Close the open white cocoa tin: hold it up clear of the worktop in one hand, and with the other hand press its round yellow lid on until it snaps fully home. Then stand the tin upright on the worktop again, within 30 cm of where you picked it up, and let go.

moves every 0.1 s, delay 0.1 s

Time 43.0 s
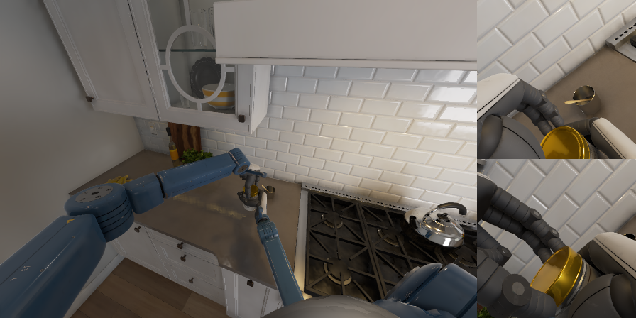C533 R508668425425508566566499575020t521539675i529589677m506571674r482580672l461623655e560675255 L520653417502600501460502408077t522484676i533386678m508385678r485439579l469440572e420582317

L499511499e505506500
Rt504522494i500490497m499500500r500499500 L499511498
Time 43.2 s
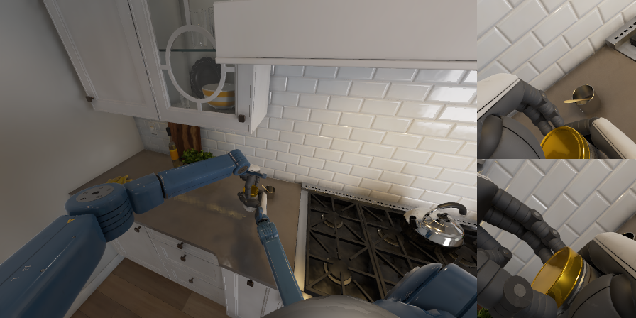C533 R508668425425508566566500575021t520538675i529589677m506571674r482580672l461623655e560675255 L520654417502600501460502408077t522485676i533387678m508386678r485439579l469440572e420581317

L499512498
L499513498
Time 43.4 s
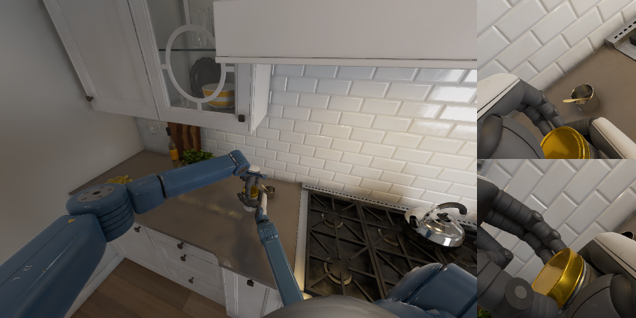C533 R508669425425507566566500575020t519539675i529588676m506571674r482581672l461624655e560675255 L520655417502600501460501408077t522485676i533387678m508386677r485439579l469440572e420581317

L498513498
L498513498
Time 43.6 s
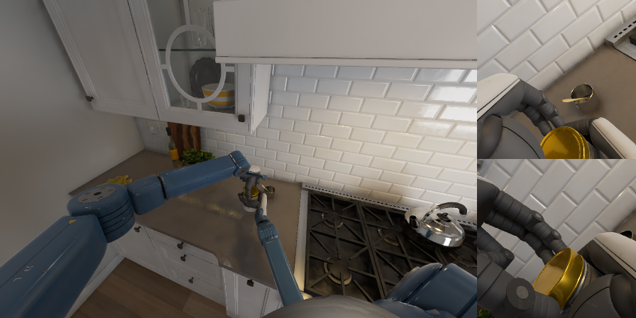C533 R508669425425507566566500575018t518541673i529588676m505572675r482582672l461624655e559675255 L520656417502600501460502408077t522486676i533387678m508387677r485439579l469440572e420582317

L498513498
hold
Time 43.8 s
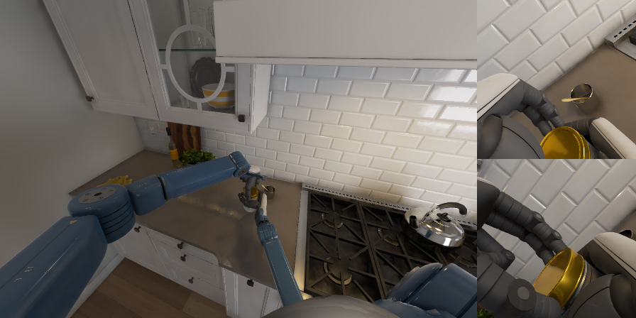C533 R508669425425506566566500575018t518541673i529588676m505572675r482582672l461624655e559675255 L520656417502600501460502408077t522486676i533388678m508387677r485439579l469440572e420582317

hold
hold
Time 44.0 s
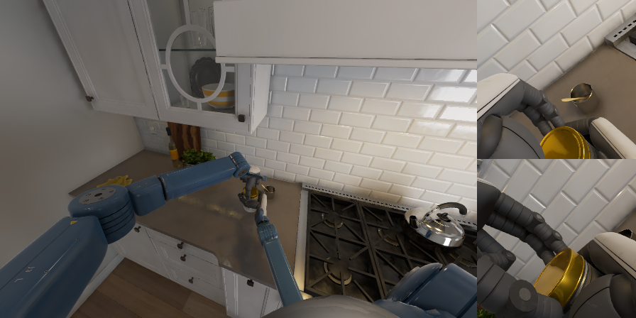C533 R508669425425506566566500575018t518541673i529588676m505572675r482582672l461624655e559675255 L520657417502600501460502408077t523486676i533388678m508387677r485439579l469440572e420583317

L498506498
R499488499 L498502498
L498499498
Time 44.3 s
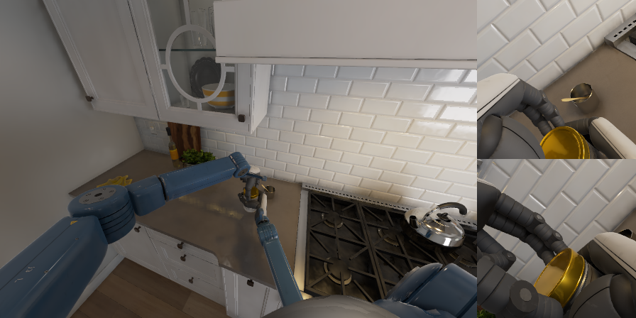C533 R508669425425506566566500575018t518541673i529588676m505572675r482582672l461624655e559675255 L520656417502600501460502408077t523486676i533388678m508387677r485439579l469440572e420583317

L498498498
L498497498
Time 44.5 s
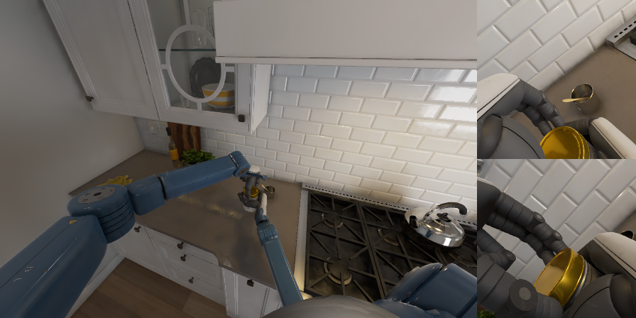C533 R508668425425506566566500575018t519541673i529588676m505572675r482582672l461624655e559675255 L520655417502600501460502408077t522486676i533387678m508387677r485439579l469440572e420582317

L498498498t500476498i499510499m500511498
Lt500492500i500504500m500504500
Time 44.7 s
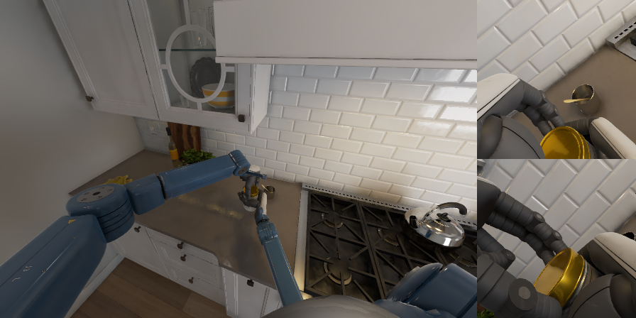C533 R508667425425507566566500575018t519541673i529588676m505572675r482581672l461624655e559675255 L520654417502600501460502408077t522486676i533387678m508387677r485439579l469440572e420582317

L499501498t500501500i499500500m500501500
Li500499500m500499500
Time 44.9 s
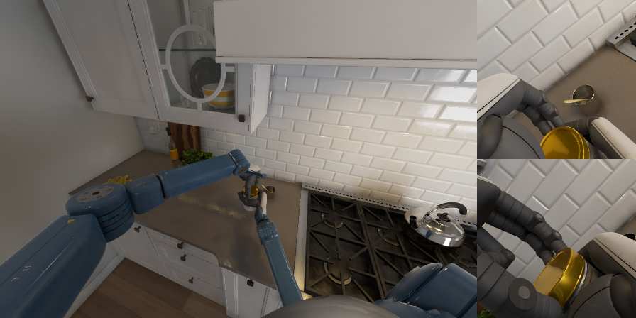C533 R508667425425507566566499575018t519541673i529588676m505572675r482581672l461624655e559675255 L520654417502600501460502408078t522486676i533387678m508387677r485439579l469440572e420581317

Lt500501500
Rt502519496m501499500 Li500499500m500499500
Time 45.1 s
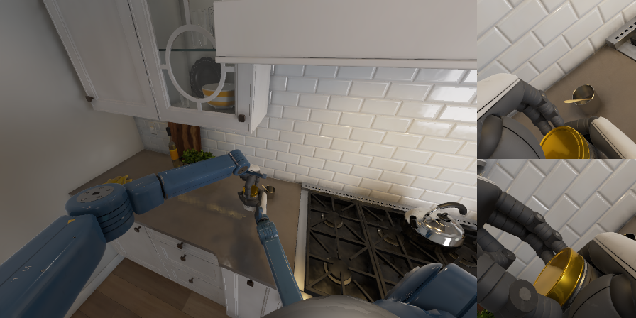C533 R508667425425508566566499575018t520541673i529588676m505572675r482581672l461624655e559675255 L520654417502600501460502408081t522488676i533386678m508385677r485439579l469440572e420582317

Lt500503500i500498500m500498500
Lt500505500i500492500m500493500r500501502l501502503
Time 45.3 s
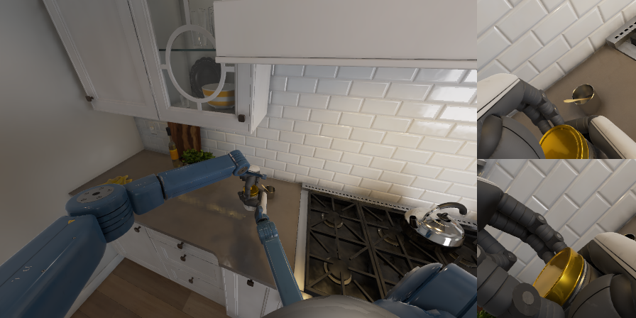C533 R508667425425508566566499575018t520541673i529588676m506572675r482581672l461624655e559675255 L520654417502600501460502408082t522488676i533385678m508385677r485439579l469440572e420582317

Lt499504500i500491500m501491500r500501505l500502504
Lt499501500i500494500m501494500r501504507l500503508
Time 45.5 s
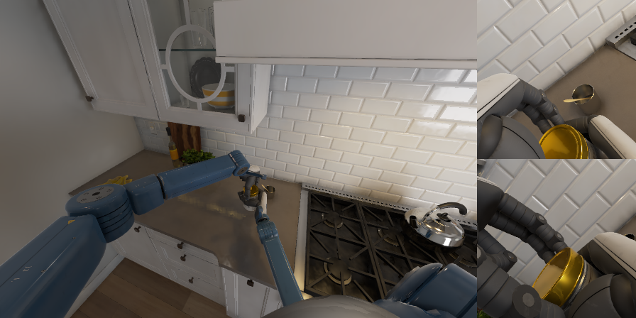C533 R508667425425508566566499575018t520541673i529588676m506572675r482581672l461624655e559675255 L520655417502600501460502408087t522491676i533382678m508382677r485440580l469441573e420582317

Lr501502508l500501505
Lr500501506l501500504
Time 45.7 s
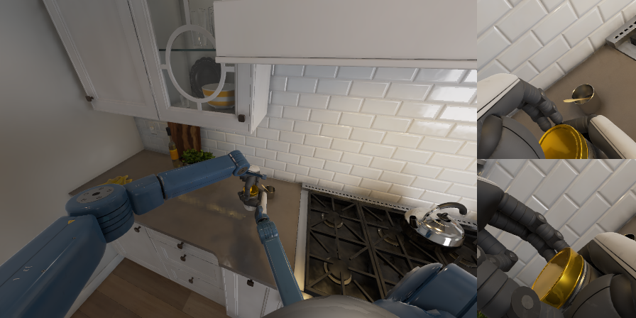C533 R508667425425509566566499575018t520541673i529588676m506572675r482581672l461624655e559675255 L520655417502600501460502408095t522492676i533376678m509376677r486442585l469443577e420582317

L499496498i500499500m500499501r500499505l501500502
R500503499 L499488496t500504501i500496500m500496501r500500503l501500502
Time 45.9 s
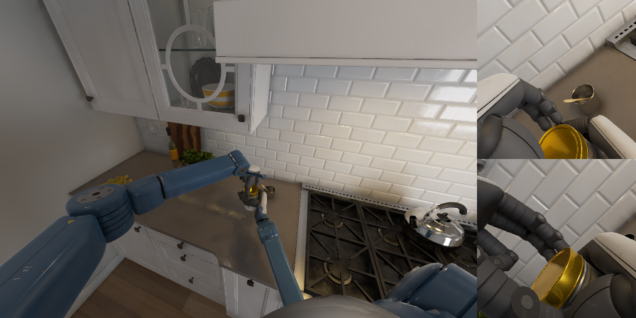C533 R508667425425509566566499575018t520541673i529588676m506572675r482581672l461624655e559675255 L520655417502600501460502408094t522492676i533376678m509376677r486443590l469443580e420582317

R500508499499500500500 L497479493t500507501i500492500m500493500r500500503l500500502
R500514499 L493473483m500493500l500500502e484484499
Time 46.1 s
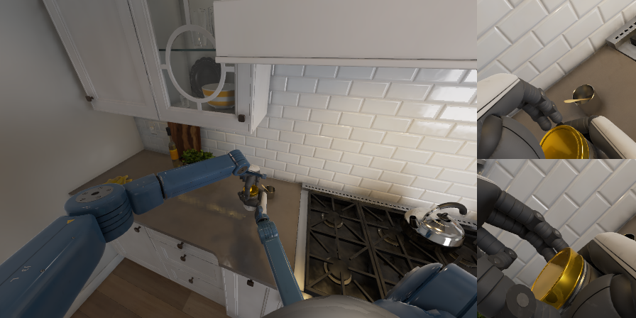C533 R508668425425509566566499575018t520541673i529588676m506572675r482581672l461624655e559675255 L520653417502600501460502408097t521493676i533375678m509374678r486443592l469443582e419581317

R500518498499500500500 L487471472t500503500
R500520498499500500500 L484477462l501501501
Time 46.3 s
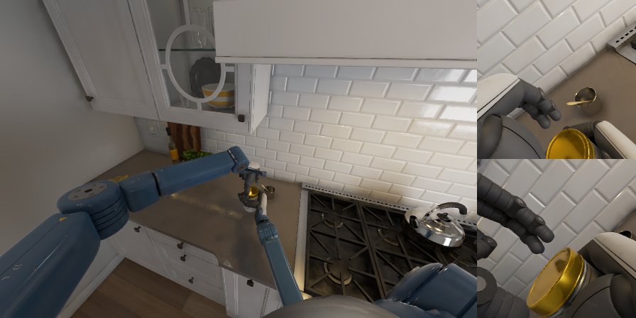C533 R508671426425509566566500575018t520541673i529588676m506572675r482581672l461624655e559675255 L518648414502600502460503408108t521498677i533369678m509369678r486443593l469443583e415578317

R499520498499501500500 L481486458l501501501
R499517499499501500500 L481494456
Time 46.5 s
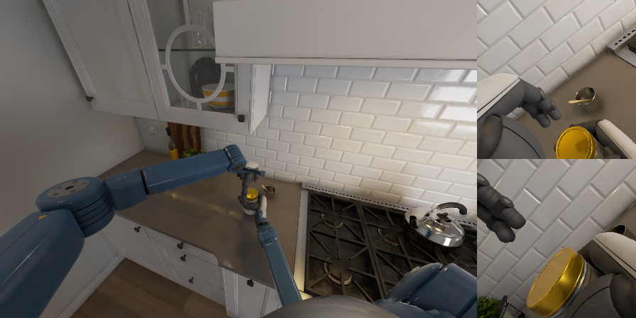C533 R508676426425509566566501575018t520541673i529588676m506572675r482581672l461624655e558675255 L515642407502600503461504408109t521499677i533368678m509368678r486443594l469444584e407575315

R499513499 L481498457
R500509499 L484502461e475501489
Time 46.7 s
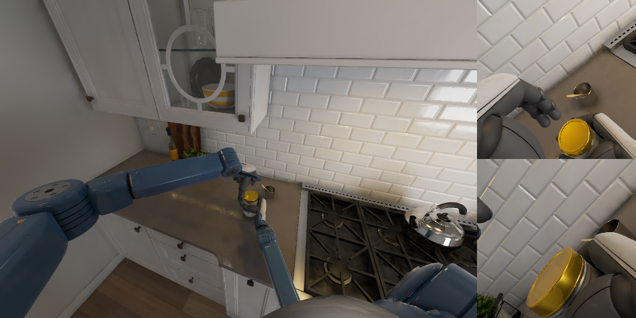C533 R508680426425508566566501575018t520541673i529588676m506572675r482581672l461624655e557676255 L511641398502600503461504408110t521499677i533368678m509368678r486443594l470444584e400575312

R500506498t501519496 L487503468e480498491
R500503498 L491502476e488501494
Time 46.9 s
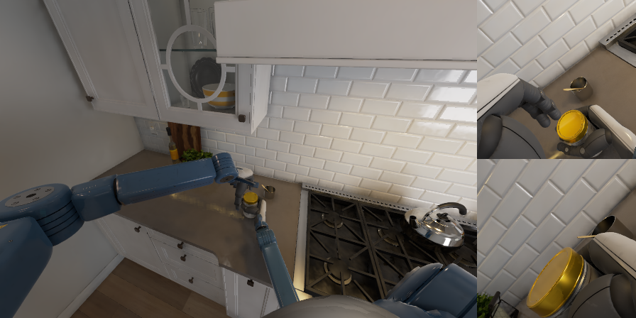C533 R508683426425508566567502575018t520541673i529588676m506572675r482581672l461624655e557675255 L508641390502600503461504408110t521499677i533368678m509368678r486443594l470444584e393576310

R500501499 L494501483e493503496
L496501490e496500498
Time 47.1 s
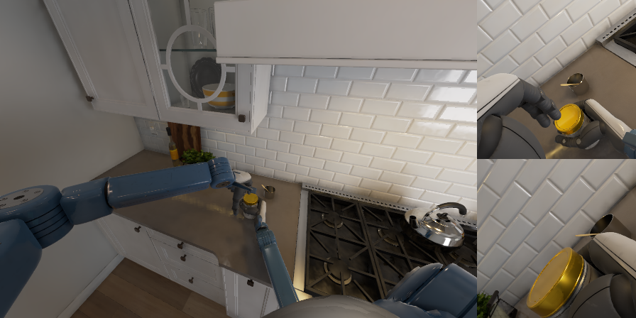C533 R508684426426508566567502575018t519541673i529588676m506572675r482581672l461624655e556676255 L506641385502600503461504408110t521499677i533368678m509368678r486443594l470444584e390575308

Le500499500
hold
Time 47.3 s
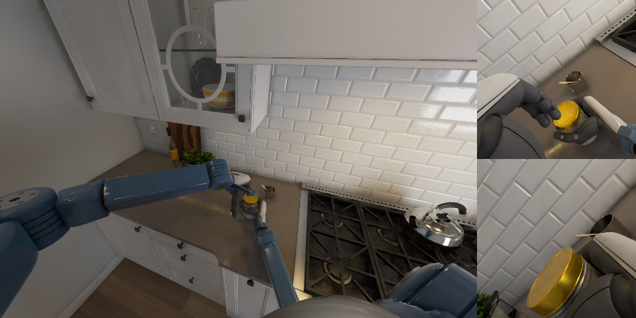C533 R508684426426509566567502575018t519541674i529588676m506572675r482581672l461624655e556676255 L505642383502600502460503408110t521499677i533368678m509368678r486443594l470444584e388576308

hold
Rt501515497i500494499r500499500
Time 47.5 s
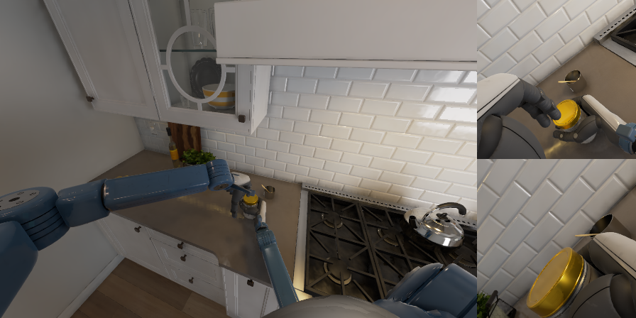C533 R508684426426509566567502575018t519541674i529588676m506572675r482581672l461624655e556676255 L505642383502600502460502408110t521499677i533368678m509368678r486443594l470444584e389576308

R499498498500500501500t500505499i500498500
Rt500499500i500501500m500501500r500501500
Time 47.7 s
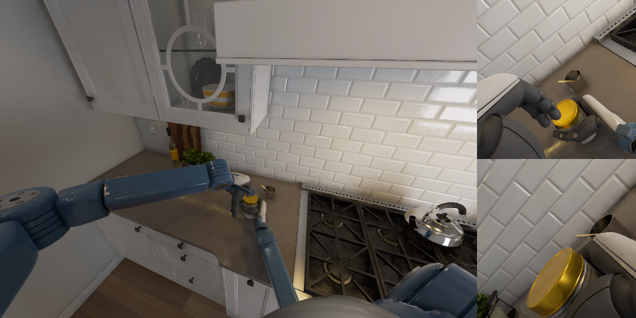C533 R508684426426509566567502574019t519540674i529589676m506572675r482581672l461624655e556675255 L505642383502600501460502408110t521499677i533368678m509368678r486443594l470444584e389576308

Rl500501500
Rt500501500m500502500r500501500
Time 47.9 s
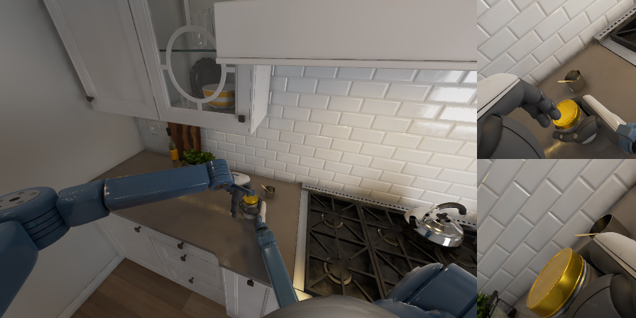C533 R508684426426509566567502574023t519538674i529590676m506572675r482582672l461624655e556675255 L505642383502600501460502408110t521499677i533368678m509368678r486443594l470444584e389576308

Rt500501500i500501500r500501500l501499501
R500498499t500499500i500503500m500503500r500503500l501502500
Rt501493501i500509501m500510501r500504499l501506498
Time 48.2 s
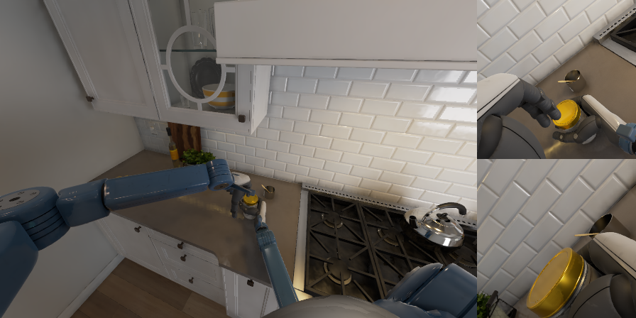C533 R508684426426509566567502574024t519537674i529591676m506574675r482583672l461625655e556675255 L505642383502600501460502408110t521499677i533368678m509368678r486443594l470444584e389576307

R501498498t502486502i500516502m500518502r500513500l501508497
R502498496t502481502i500516502m500517502r500518501l502507497
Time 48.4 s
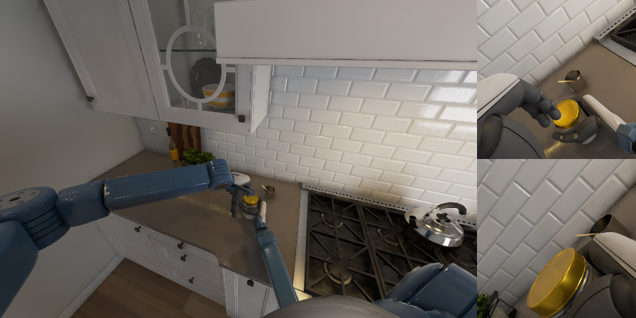C533 R508684426426509566567502574031t519534674i529594676m506578675r482585672l461627655e556675255 L505642383502600501460502408110t521499677i533368678m509368678r486443594l470444584e389576307

R504498495t503479501i500513501m500518501r500523501l500510496
R505499494t501487500i500511500m500521501r500515500l500506498
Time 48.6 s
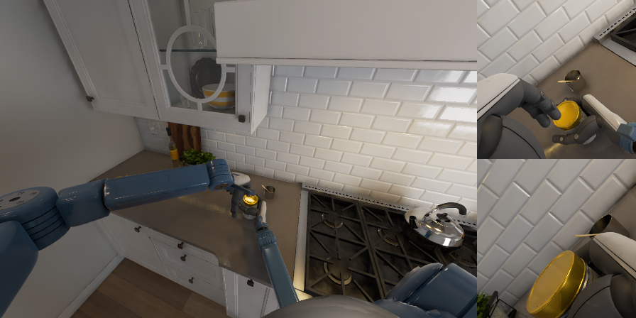C533 R509684425426509566567502574055t521522676i529607678m506591677r483596672l462632653e557675254 L505642383502600501460502408110t521499677i533368678m509368678r486443594l470444584e389576307

R506499493t500492500i500511500m500522501r500508500l498511495
R507498491t499494500i500511500m500519500r500514500l499510495e513501498
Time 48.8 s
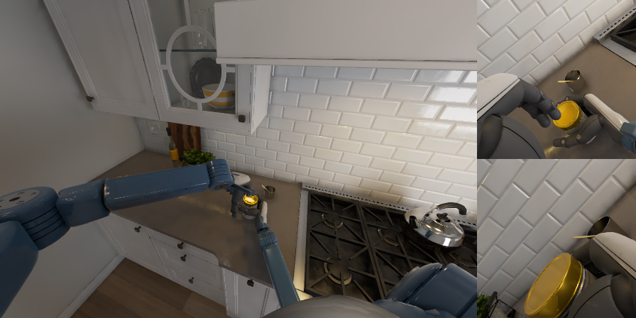C533 R510684425426509566567502574077t522510676i529614678m506603677r483609673l461637651e558675253 L505642383502600501460502408110t521499677i533368678m509368678r486443594l470444584e389576307

R509497490t499492500i500511500m500514500r500516500e515500496
R511497489t500491500i500511500m500512500r500516500e513499494
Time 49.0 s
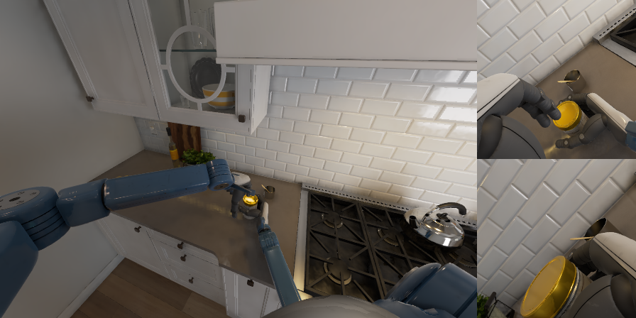C533 R512684423426509566567502574091t521507676i529621678m506617678r482614673l460644648e560675252 L505642383502600501460502408110t521499677i533368678m509368678r486443594l470444584e389575307

R513494487t500490500i500510500m500511500r500512500e513499492
R515491484t500491500i500509500m500509500r500509500e517499490
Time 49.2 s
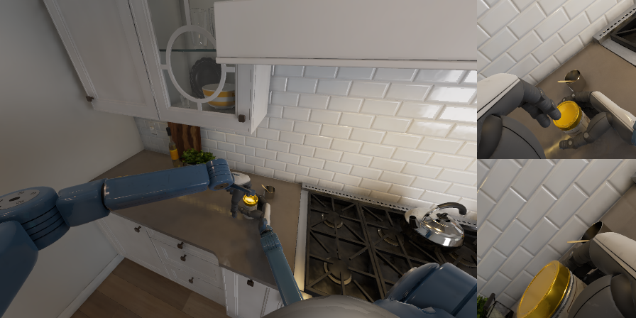C533 R514683421426509566567502574105t521501676i530629678m506625678r482626673l460647646e563675250 L505642383502600501460502408110t521499677i533368678m509368678r486443594l470444584e389575307

R519489481t500495500i500504500e521497486
R523486479t500499500e524495484
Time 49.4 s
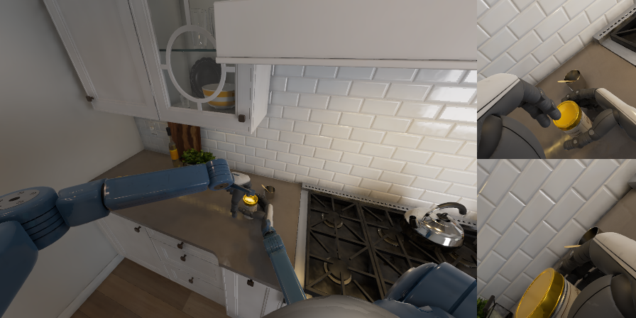C533 R517682418426509566567502574118t521495676i530635678m506632678r482633673l460647646e567675247 L505642383502600501460502408110t521499677i533368678m509368678r486443594l470444584e389575307

R525484477501499500500t500502500i500498500e527494483
R525485476t500503500e527494482
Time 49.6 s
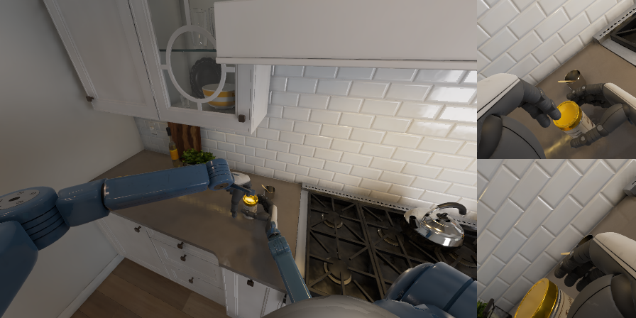C533 R522679414426509567567502574121t521493676i530636678m506634678r482635673l460647646e572674243 L505642383502600501460502408110t521499677i533368678m509368678r486443594l470444584e389575307

R523486478t500503500e526493483
R521487480t500502500
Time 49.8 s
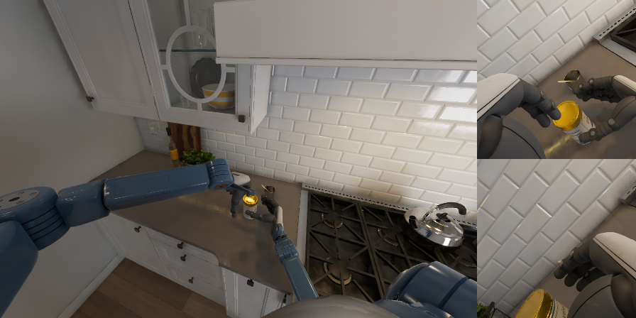C533 R528676409425509566566502575118t521495676i530635678m506634678r482635673l460647646e577672238 L505642383502600501460502408110t521499677i533368678m509368678r486443594l470444584e388575308

R517488483t500502500
R513492487
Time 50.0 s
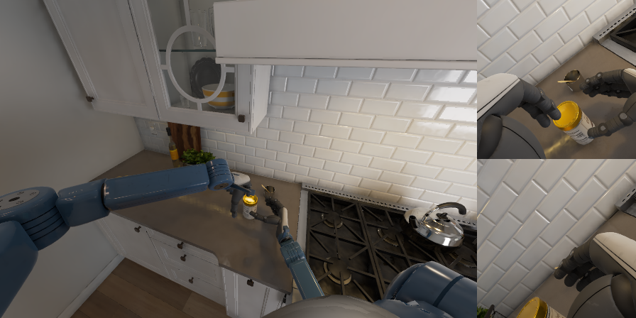C533 R532674405426509566567502575117t521497676i530635678m506634678r482635673l460647646e582671234 L505642383502600501460502408110t521499677i533368678m509368678r486443594l470444584e388575308

R507495493
R502497497
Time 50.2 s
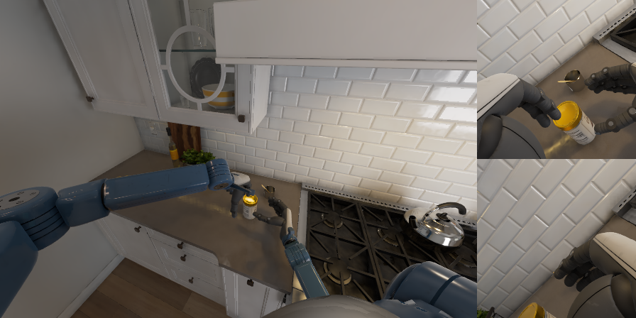C533 R535672402425509566566502575116t521498676i530635678m506634678r482635673l460647646e586669231 L505642383502600501460502408110t521499677i533368678m509368678r486443594l470444584e388576308

hold
hold
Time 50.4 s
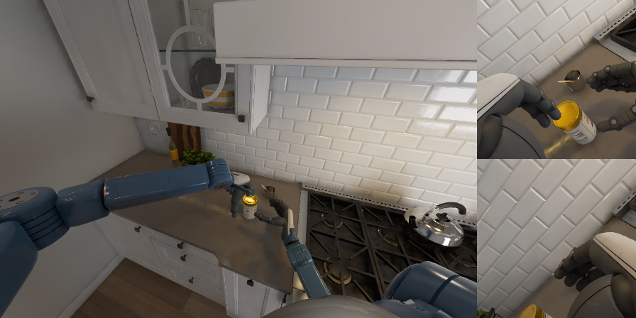C533 R536672401425509566566502575115t521498676i530635678m506634678r482635673l460647646e587669231 L505642383502600501460502408110t521499677i533368678m509368678r486443594l470444584e388576308

hold
hold
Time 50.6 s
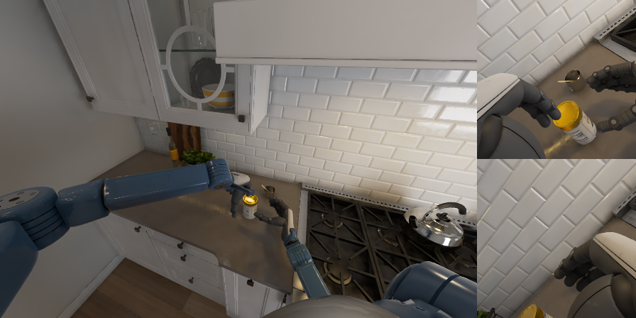C533 R536672401425509566566502575115t521498676i530635678m506634678r482635673l460647646e587669231 L505642383502600501460502408110t521499677i533368678m509368678r486443594l470444584e388576308

hold
hold
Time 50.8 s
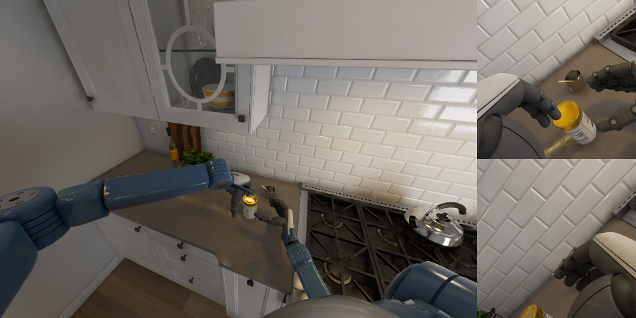C533 R536672401425509566566502575115t521498676i530635678m506634678r482635673l460647646e587669231 L505642383502600501460502408110t521499677i533368678m509368678r486443594l470444584e388576308

hold
Rl500499501
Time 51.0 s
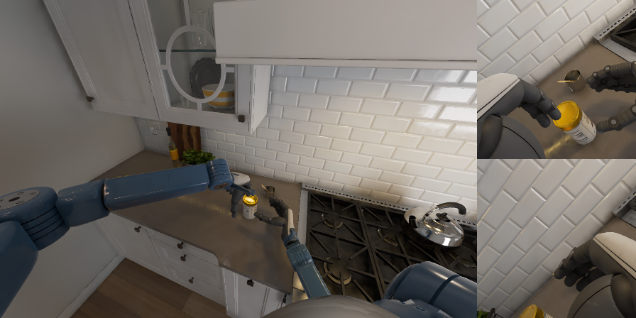C533 R536672401425509566566502575115t521498676i530635678m506634678r482635673l460647646e587669231 L505642383502600501460502408110t521499677i533368678m509368678r486443594l470444584e388576308

hold
Rl500498501
Rl500498501
Rl500498501
hold
Rl500498501
Rl500498501
Rl500498501
Rl500498501
Rl500497502
hold
hold
Rl500498501
done
